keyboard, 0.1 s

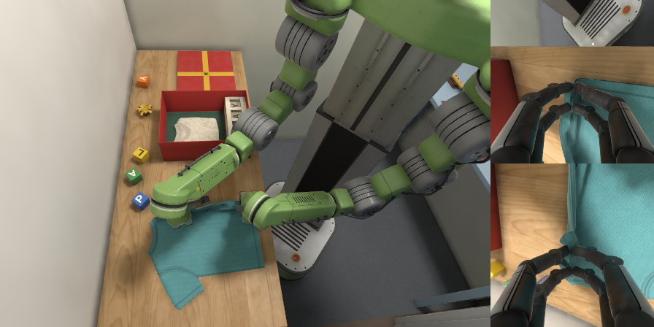R -122 825 333, -3 96 27, 33 26 -91, 0, tips 19 -9 144, 18 7 143, -18 6 143, -18 -7 143. L 90 859 381, -5 90 44, 11 45 -89, 0, tips 18 8 144, 18 -7 144, -18 -8 144, -18 8 144. Base. Camera 894, 8 84 54, 100 -10 0

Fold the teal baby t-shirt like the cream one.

R> d2 f3 s6 i1 q3 l1 L> d1 s1 i1
